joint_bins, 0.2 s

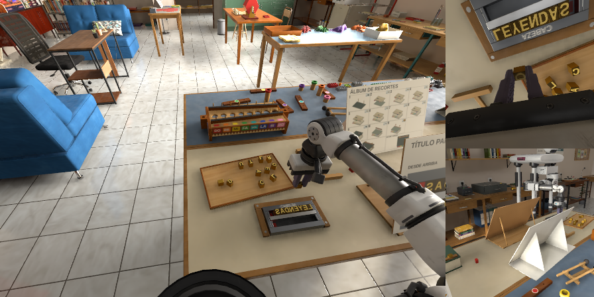R joints 97 91 -88 108 91 -91 16, 595 -324 80, 0 -1 -100, 8 100 -1, 20. Torso joints 604. Base. Head -8 43. Camera 252 -12 600, 72 -10 -69, -14 -99 0

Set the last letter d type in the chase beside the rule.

138 128 126 136 127 131 180 0 131 128 128 128 128 128
